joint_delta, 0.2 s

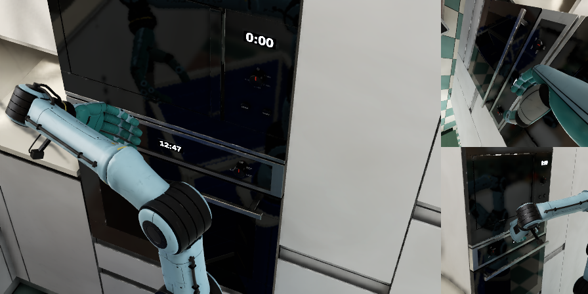R joints -117 -9 6 97 -48 106 0, 261 335 1179, 77 -53 -36, 27 77 -57, 50, tips 18 22 148, 25 90 149, 5 89 149, -15 91 145, -33 93 130. Camera 25 -856 2391, 25 66 -71, 93 -36 0

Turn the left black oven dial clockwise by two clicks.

R481523510511488497357499t500500500i500499500r500500500l500500500
